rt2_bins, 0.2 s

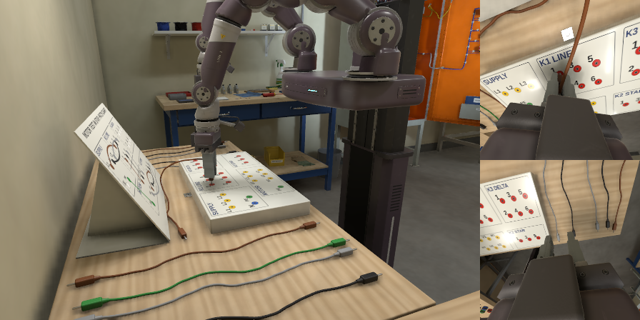R 372 -298 1035, 1 0 -100, 1 -100 0, 30. L 453 39 898, -1 0 -100, -49 -87 0, 12. Base. Camera 635 876 1210, -29 -90 -31, -95 32 -3

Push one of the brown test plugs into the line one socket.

0 128 128 128 128 128 128 174 128 129 127 128 128 128 255 128 128 128
